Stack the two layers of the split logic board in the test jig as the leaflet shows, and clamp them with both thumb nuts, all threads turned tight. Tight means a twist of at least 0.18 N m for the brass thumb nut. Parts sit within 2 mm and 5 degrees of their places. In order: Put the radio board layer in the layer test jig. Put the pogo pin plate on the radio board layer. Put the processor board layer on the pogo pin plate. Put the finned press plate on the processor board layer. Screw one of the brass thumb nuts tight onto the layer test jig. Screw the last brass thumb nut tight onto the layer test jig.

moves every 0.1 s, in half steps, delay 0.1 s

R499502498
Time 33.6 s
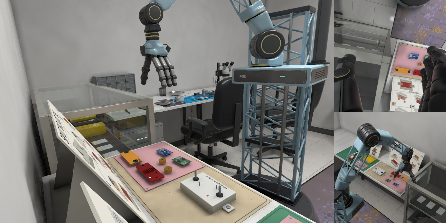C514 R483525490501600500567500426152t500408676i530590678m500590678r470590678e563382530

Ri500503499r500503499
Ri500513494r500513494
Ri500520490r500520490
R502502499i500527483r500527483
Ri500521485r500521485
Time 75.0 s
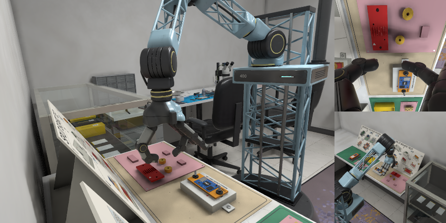C514 R490574397501600500586499550047t500463658i530625657m500534660r470625657e524432480

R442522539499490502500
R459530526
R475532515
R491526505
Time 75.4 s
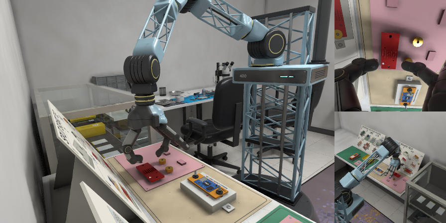C514 R478578405500600500583500555047t500463658i530625657m500534660r470625657e518437487

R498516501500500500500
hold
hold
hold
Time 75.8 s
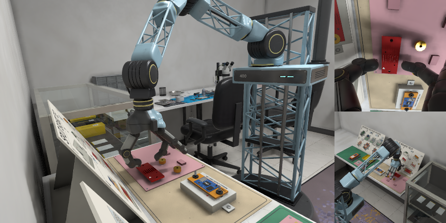C514 R478581405500600500583500555047t500463658i530625657m500534660r470625657e517440487

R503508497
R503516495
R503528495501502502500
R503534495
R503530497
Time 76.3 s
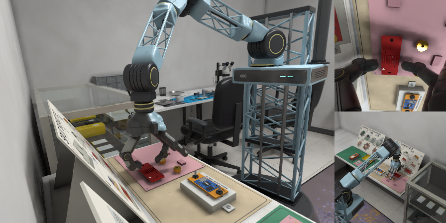C514 R478584405500600500584500555047t500463658i530625657m500534660r470625657e517441485

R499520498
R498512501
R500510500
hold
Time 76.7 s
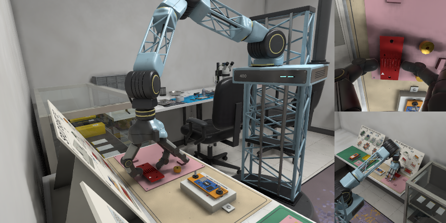C514 R478589404499600500584501554047t500463658i530625657m500534660r470625657e516444484

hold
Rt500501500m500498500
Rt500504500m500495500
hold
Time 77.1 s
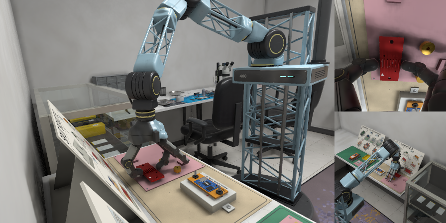C514 R478589404499600500584501554046t500464658i530625657m500533660r470625657e516444484

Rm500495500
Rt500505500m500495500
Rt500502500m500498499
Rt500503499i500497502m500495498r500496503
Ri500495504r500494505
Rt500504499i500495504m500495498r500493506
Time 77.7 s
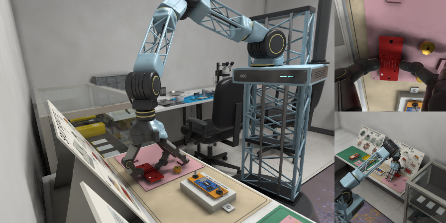C514 R478589404499600500584501554039t500467658i530623658m500529660r470623658e516444484

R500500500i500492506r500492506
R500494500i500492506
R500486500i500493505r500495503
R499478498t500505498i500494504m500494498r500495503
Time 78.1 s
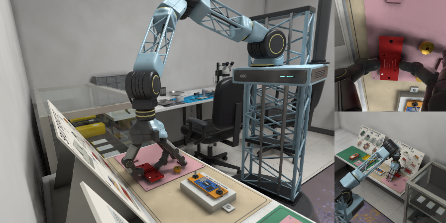C514 R478588404499600500584501554038t500468658i530615665m500528660r470614665e516444484

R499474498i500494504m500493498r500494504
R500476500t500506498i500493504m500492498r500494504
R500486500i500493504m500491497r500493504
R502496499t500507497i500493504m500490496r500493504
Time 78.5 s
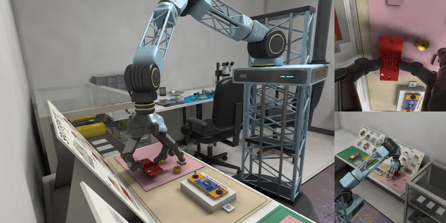C514 R478583404499600500584501554037t500468658i530607670m500528660r470608669e518440485

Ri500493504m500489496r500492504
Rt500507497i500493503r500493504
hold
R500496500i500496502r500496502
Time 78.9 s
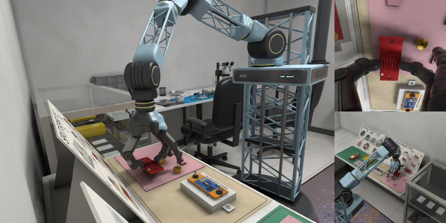C514 R479582404499600500584501554037t500468658i530599674m500528660r470599674e518440485

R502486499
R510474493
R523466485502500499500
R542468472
